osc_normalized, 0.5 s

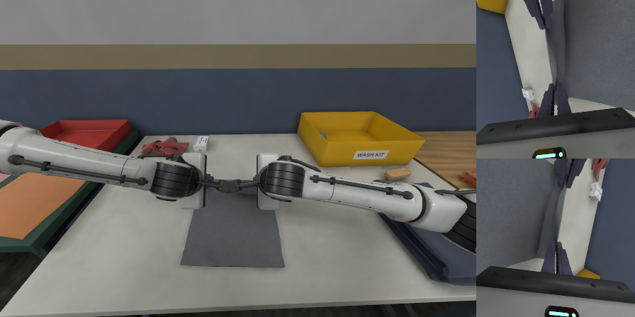R 575 -61 64, 73 7 -68, 68 -1 73, 4. L 578 91 62, 72 -10 -68, -69 1 -73, 7. Base. Head 0 35. Camera 158 0 450, 81 0 -58, 0 -100 0

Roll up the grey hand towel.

[-0.122, 0.000, -0.050, 0.007, -0.326, 0.007, 0.97, -0.117, 0.001, -0.047, -0.006, -0.334, -0.003, 0.92, 0.000, 0.000, 0.000, 0.000, 0.000]
